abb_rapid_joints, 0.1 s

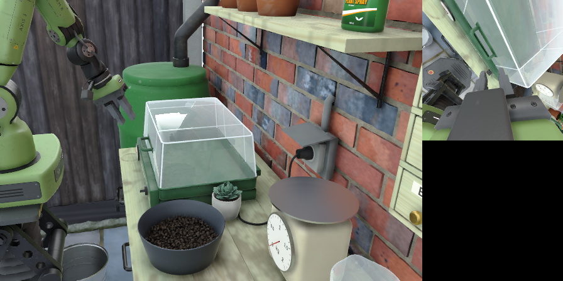R joints -6 15 39 144 28 1 -34, 327 127 244, 47 0 -88, 83 -34 44, 27. Torso joints 337. Camera 285 -980 619, 25 89 -38, 96 -26 1
MoveAbsJ [-5.8,15.1,39.2,144.2,28.0,1.3,-34.5], vmax, fine, tool0;
g_MoveTo 27.5;
Set_torso [337.4];

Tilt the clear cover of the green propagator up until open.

MoveAbsJ [-16.4,26.6,38.9,145.5,40.3,-9.0,-31.4], vmax, fine, tool0;
